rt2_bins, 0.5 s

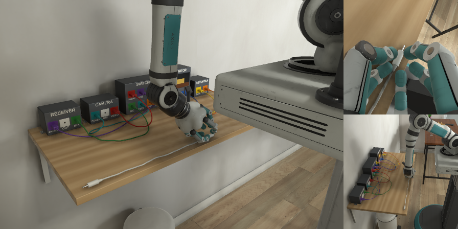R 381 -15 953, 0 -75 -66, -95 20 -23, 26, tips 0 -21 146, 20 -7 146, 12 17 146, -12 17 147, -20 -6 147. Base. Camera -161 588 1336, 71 -59 -38, -63 -77 1

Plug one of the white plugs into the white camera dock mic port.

0 128 126 119 128 128 128 226 128 131 128 125 130 128 126 125 128 130 125 128 133 129 128 128 128 128
